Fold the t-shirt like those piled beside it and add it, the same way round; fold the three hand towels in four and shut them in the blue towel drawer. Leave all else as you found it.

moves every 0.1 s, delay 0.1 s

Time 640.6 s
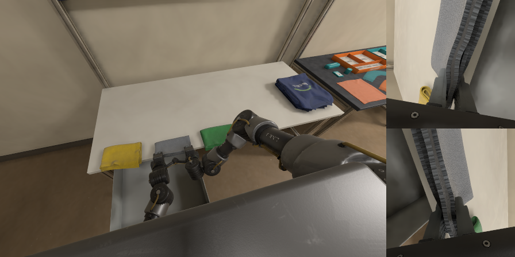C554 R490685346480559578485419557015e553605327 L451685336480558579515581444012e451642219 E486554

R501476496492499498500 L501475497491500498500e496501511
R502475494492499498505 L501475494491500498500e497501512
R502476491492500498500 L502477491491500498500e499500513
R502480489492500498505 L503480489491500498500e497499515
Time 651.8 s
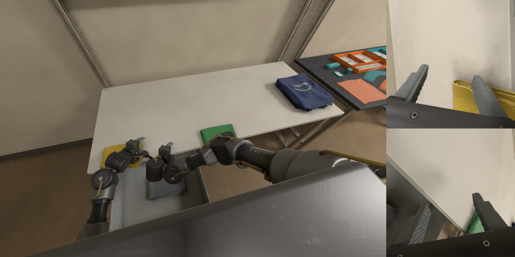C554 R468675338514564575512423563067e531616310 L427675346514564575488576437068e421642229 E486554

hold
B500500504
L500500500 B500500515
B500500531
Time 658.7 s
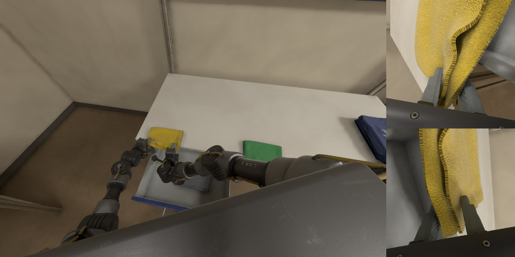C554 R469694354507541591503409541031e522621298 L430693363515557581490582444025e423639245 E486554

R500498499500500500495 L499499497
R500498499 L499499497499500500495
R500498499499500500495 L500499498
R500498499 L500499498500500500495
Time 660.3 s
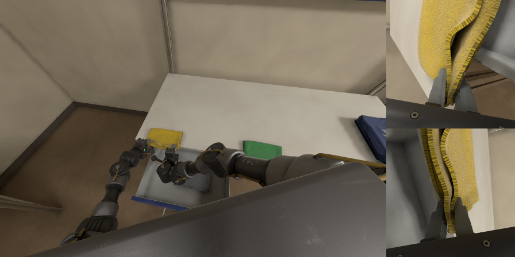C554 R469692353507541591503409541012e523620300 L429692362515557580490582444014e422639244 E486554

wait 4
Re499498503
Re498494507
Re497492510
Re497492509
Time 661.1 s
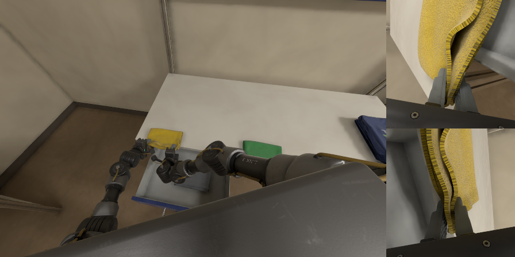C554 R469692353507540591503409540012e523620302 L429692362515557580490582444014e422639244 E486554

Re496492508
Re495493506 L500500500
L500499500
R500499500499501500500 L500497500
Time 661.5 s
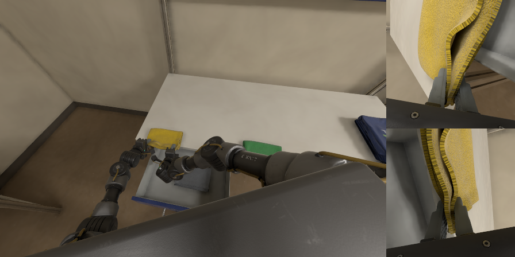C554 R469692353507540591503409540012e522616305 L429692362515557580490582444014e422639244 E486554

R501498500497501500500 L500494500
R501496501495501500500 L500490499499500501505
R501494501494501500505 L499485498498500501500
R500490500492501501500 L499480498497500501500
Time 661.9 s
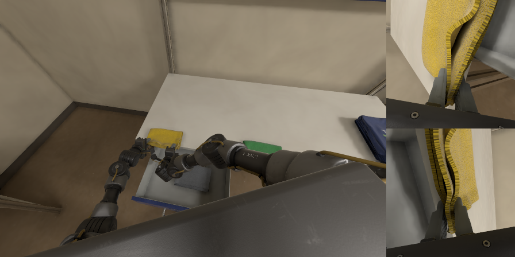C554 R469691353508545589504411544012e523615307 L430689361515558580489581443013e422639243 E486554

R500486500491501501500 L499476497496500500500
R500484500491501501500 L499475496495500501500
R500484499491501501500 L499474494494500501500
R500483499490502501500 L499474493492500501500e500500503
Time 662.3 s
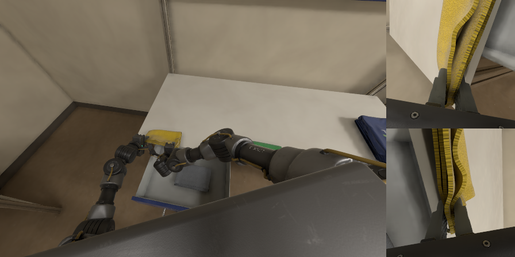C554 R469686353508555583505416555012e529614312 L429680360514563576488578438013e421639241 E486554

R500480498490502501500 L498475492491500501500
R500477495490502501500 L498476491491500502500
R500474493491502501500 L498480489491500502500
R499473491491503501500 L500485486492500502500
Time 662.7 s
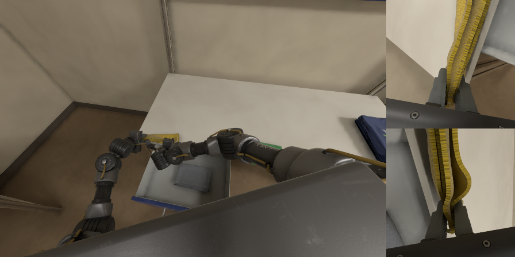C554 R469677352509566575508425565012e536615314 L429671356513571569487570430013e420639243 E486554

R499476488491503501500 L505489483492500501500
R500481485491503501500 L512492479493500501500
R504486482492502501500 L517494477493500501500
R510490478492502501500 L522496478493500501500
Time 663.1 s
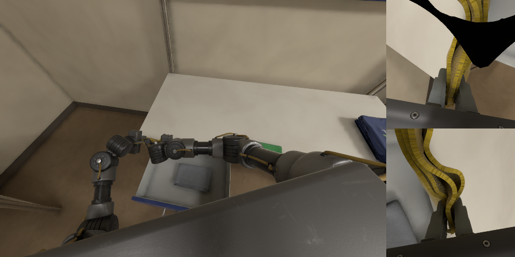C554 R469669347510575566511433574012e540619311 L431667350511578562486563423013e423639244 E486554

R517493475493502501500e515519480 L524498482494500501500
R522495476493502501500 L525500488496500501500
R525498481494502501500 L524501491
R526500486 L525502492498501500500
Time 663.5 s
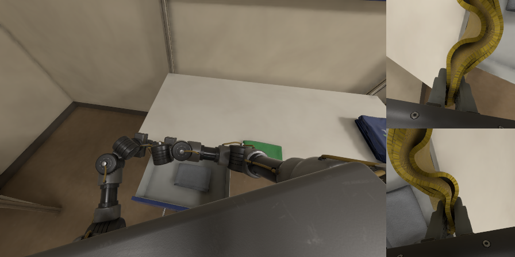C554 R475666338510581558514441579012e545626304 L440666343510582557485557419013e429640242 E486554

R526502490498501500500 L526503493
R528502492498500500500 L527504494498500500500
R529504492e526509486 L527505494
R530505492498500500500e527509484 L527504494499500500500
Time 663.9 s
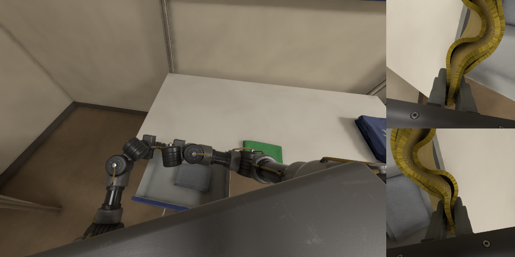C554 R486666334510583555515444581012e555630300 L450667341510583555485556418013e428641240 E486554

R529505493e527507486 L526505494499500500500
R528505494499501500500e527505489 L524506494
R527507494499501500500e527503491 L523507495499501500500
R526508495498500500500e527502492 L523508496499501500500
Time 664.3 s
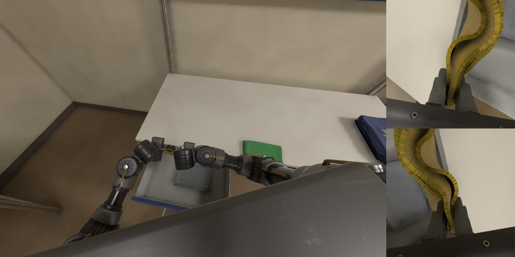C554 R497668332510583554515445582012e566633295 L460669339510584554485555418013e423640241 E486554

R525510496e527500493 L523510497498500500500
R525512496498500501500 L523513497
R524515497 L522515497
R524517498 L521516498
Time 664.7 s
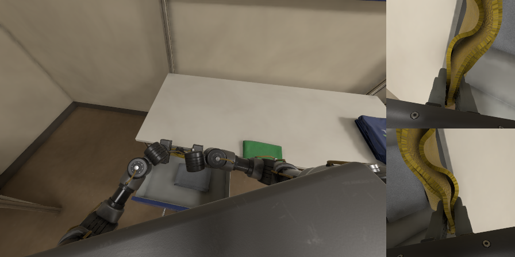C554 R507673330510585553515447583012e576633292 L469674337510585552485553417013e421639245 E486554

R523519498499500500500 L521517499499500500500
R522520499498500500500 L519518500
R520519499 L518517499499501500500
R518517499 L515515499499501500500
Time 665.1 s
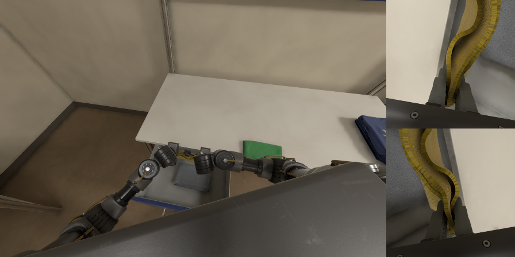C554 R516680330510585551516448584012e586631292 L477680337509585552485553416013e420637250 E486554

R513513500499500500500 L512512500
R508509500 L508508500499500500500
R504506500 L504504500
hold
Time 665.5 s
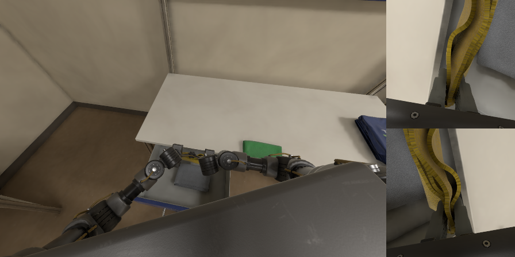C554 R521685330510586551516448584012e591628293 L481685337510586551484552416013e422636252 E486554

L500501500
hold
R500500500 L500500500
hold
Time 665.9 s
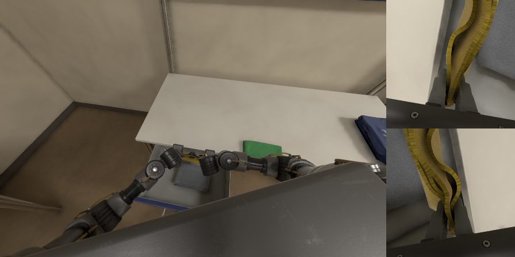C554 R521685330510586551515448584012e591628294 L481685337510586551484552416013e423636252 E486554

L500500500
R500502501 L500502501
R500505502 L500505502
R501508503 L501508503
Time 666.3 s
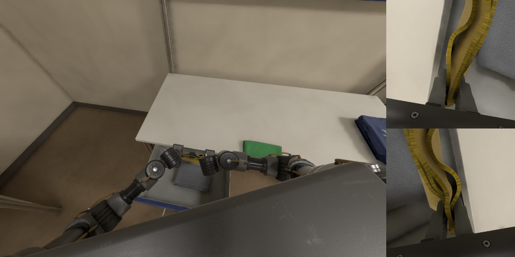C554 R521686330510586551515448584012e591628294 L481686337510586551484552416013e423636253 E486554

R501512504 L501512504
R501516504 L501515504
R501518504 L501518503
R501519502 L500519502
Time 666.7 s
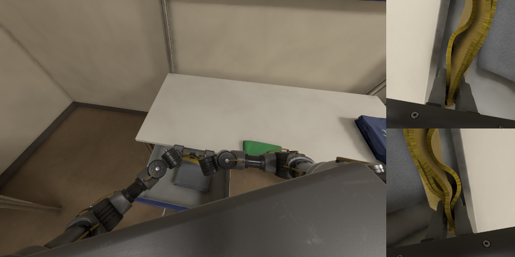C554 R521691332510586551515448584012e590626297 L481691339510586551484552416013e424636254 E486554

R500520500 L500520500
R499520498 L499519498
R499520495 L499519496
R499518493 L498518493
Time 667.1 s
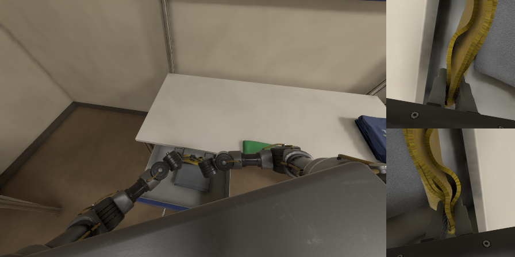C554 R521698332510585551516448584012e588624302 L481698339510586551484552416013e425636254 E486554

R498516490 L498517490
R497513487499500501500 L497514486e500504490
R497512483498500501500 L497512484499500500500
R497510481 L497510481
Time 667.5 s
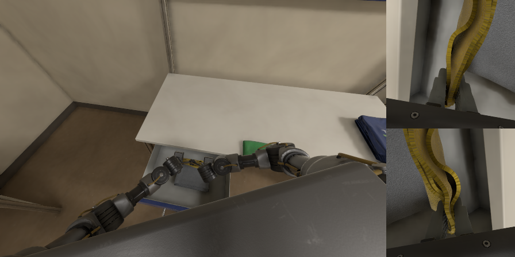C554 R520705327509586550516449584012e585623304 L481705335510586550484551416013e425637252 E486554

R497511481 L497510482499500501500
R497512482499500500500 L497512482498500501500
R497513484498500500500 L496513484
R497513484 L497514485
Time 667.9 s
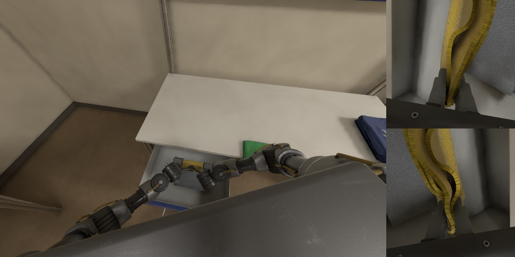C554 R519709321509587549516450585012e582624304 L479709328509587549484550415013e423638248 E486554

R497513485 L497514484499500500500
R497514484499500500500 L498514484
R497514485498500500500 L497514485499500500500
R497515485 L497514486499500500500
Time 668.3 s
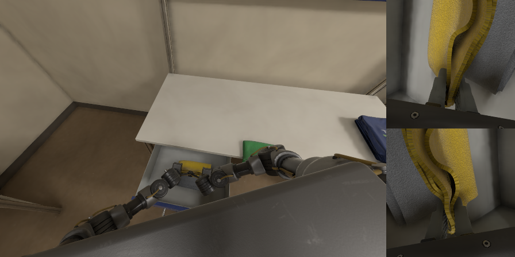C554 R518714315509587548516451586012e579626303 L478715322509587548484549414013e422639244 E486554

R498514485498500500500 L497514486498500500500
R497514486 L497514485
R498513487 L498513487
R498512490 L498512490499500501500
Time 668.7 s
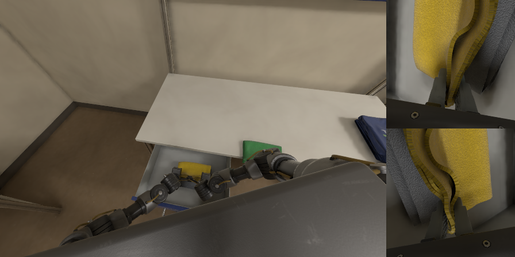C554 R517720309509588546516453587012e575628300 L477720316509588547484548414013e422640241 E486554

R498509492 L499510493
R499506495 L500507495
R500504497 L499504497
R500502498499500501500
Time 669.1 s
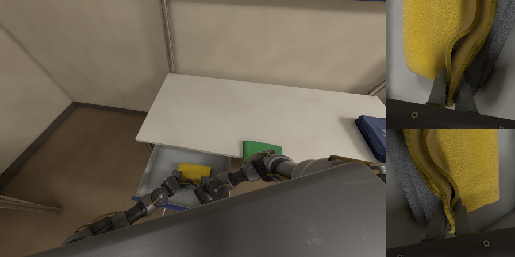C554 R517723307509588547516453587012e572630299 L477724314508588546484547413013e423640240 E486554

hold
L500500499
hold
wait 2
R500499499500500500523 L500498499500500500522
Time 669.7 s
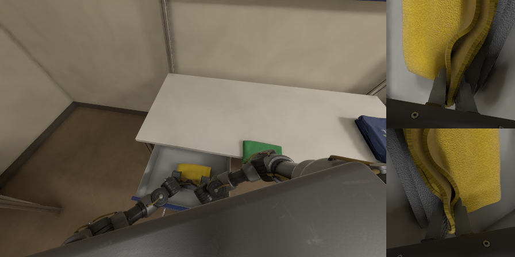C554 R517724306508588546516453587012e573630299 L477724314508588546484547413013e423640240 E486554

R500497498500500500540 L500497498500500500540
R499495497500500500540 L499495496500500500540
R499494496500500500540 L499494495500500500540
R499493495500500500540 L499493495500500500540
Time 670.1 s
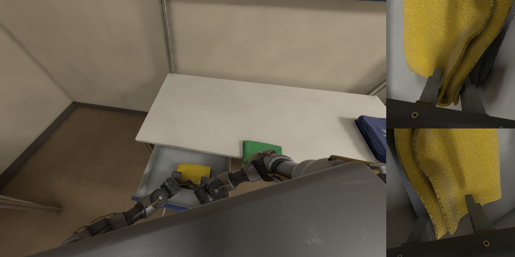C554 R516722305508588546516453587052e573630299 L476722313508588546484547413035e422640239 E486554

R499493495500500500540 L499493495500500500540
R499493495 L499493496500500500540
R499494495 L499494496500500500531
R500495495 L499495496
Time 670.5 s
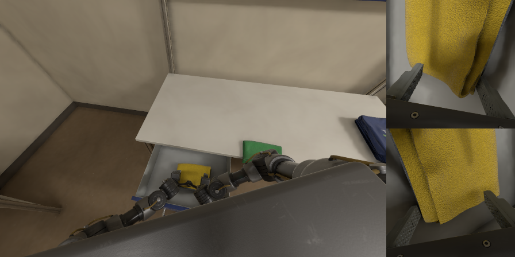C554 R516720303508588546516453587100e574630299 L476720311508588546484547413090e419640238 E486554

R499496495 L499496495
R499497495 L499497495
R499498496 L499498495
R500499497
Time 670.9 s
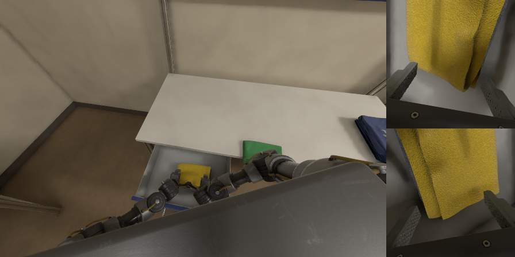C554 R516718302508588546516453587100e574630299 L476718309508588546484547413099e418640236 E486554

hold
hold
hold
R500496500 L500496500
R500492500 L500492500
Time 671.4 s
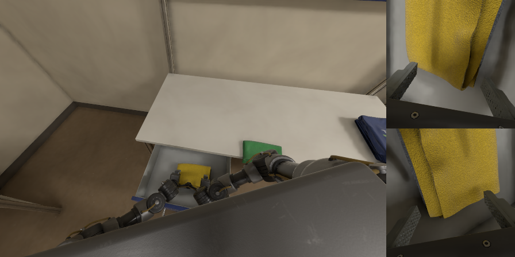C554 R516718301508588546516453587100e574630299 L476718309508588546484547413099e417640236 E486554

R500485501501500499500 L500485501
R500478501 L501478501501500499500
R500469502502500499500 L501469502502500499500
R501463504503500500493 L500463503503500499493
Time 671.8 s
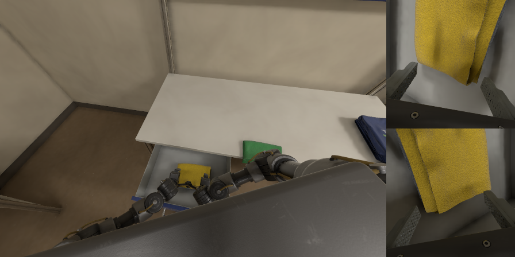C554 R516711301509588547516452586100e576629299 L476711309509588547484548414099e415640235 E486554

R501457506505500499500 L501456507505500499500
R501452509506500499487 L501452510506500499487
R502450512507500498500e508494507 L502451512507500499500
R502452514507500498494e506494508 L503453514507500499494
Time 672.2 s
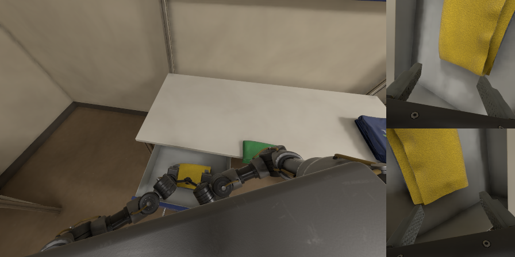C554 R516694304509585552515447583087e580626302 L476694311510584553485553417086e410638237 E486554

R503460515508500498500e503493509 L503460514507500499500
R503469516507500499500e500491512 L503470514507499499500
R502479517506495500500e502488516 L502480514506494500500
R500488517505490500497e504484520 L500488513504490501497
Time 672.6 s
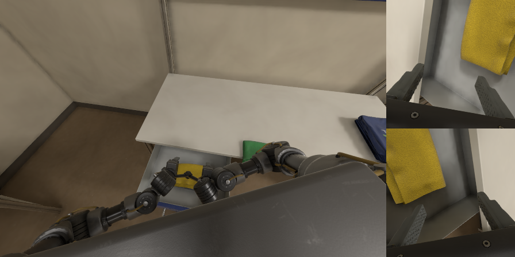C554 R517680310510580560514439578081e582624305 L477680317511579560486561422080e405634245 E486554

R498492519504487500500e504480523 L500492513503487501500
R497494520503486501500e504477524 L498494512503486501500
R495494521503486501500 L498494512503485501500
R494494522503486501497 L496494511503485501497
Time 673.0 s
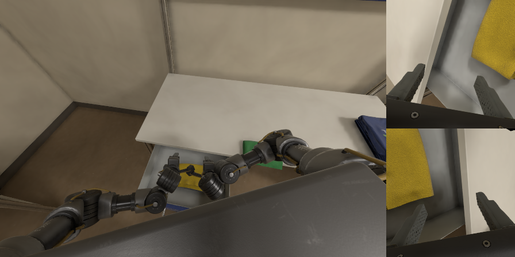C554 R516676317499576565501435576078e583616314 L477676321500576565499565424077e410629261 E486554

R492494524503486501500 L496494512503485501500e526469554
R491495525503486501500 L495495512503485502500e524469548
R489496526502485501500 L495495512503485502500e521472538
R490496526502486501500 L495495511503486501500e518479525
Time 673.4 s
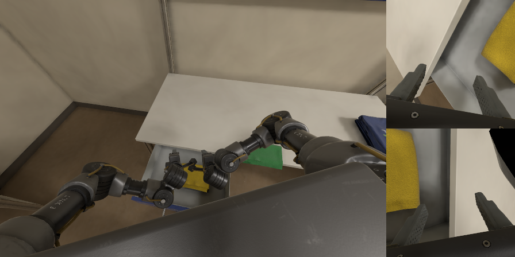C554 R513674326485573567488432572075e580604326 L475674326486573567513568428074e419619280 E486554

R494497518501491500500 L495497507502491501500
Re489481511
Re506498501
R502500499500501500500
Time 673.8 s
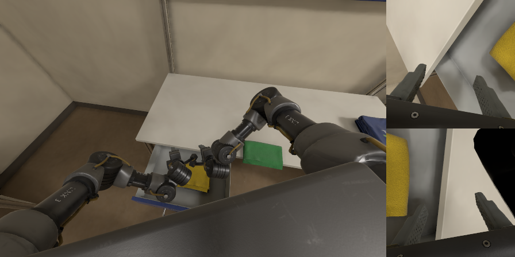C554 R511673332478572566480431569075e568587337 L474673328478571567519570431074e424613287 E486554

Re499496502
R497500505501498500497 L499499502500497500497
R491497517502493500500 L496498505501492500500e505496505
R489495522502491499500 L495498507502491500500e504496505
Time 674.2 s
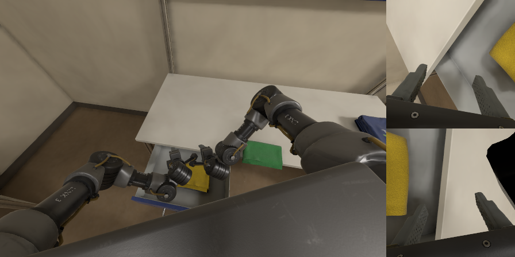C554 R510673333477571566480430568075e567586338 L474673329476571566521570432071e424613288 E486554

R493496517501494499500e487479507 L497499505501494500500e496499500
Re502496501 Le488502496
L501499499e485503495
L501499499500500500500e486502495
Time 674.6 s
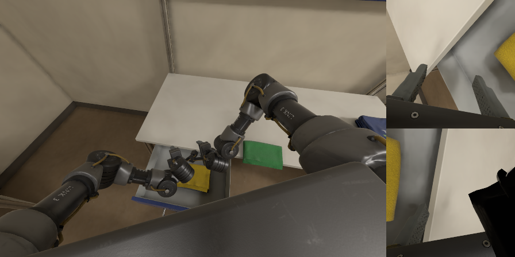C554 R508672338472571565475429566072e560577342 L473673330471570565525571435071e423612288 E486554

Le487502494
Le488503494
Le488504494
Le490504494
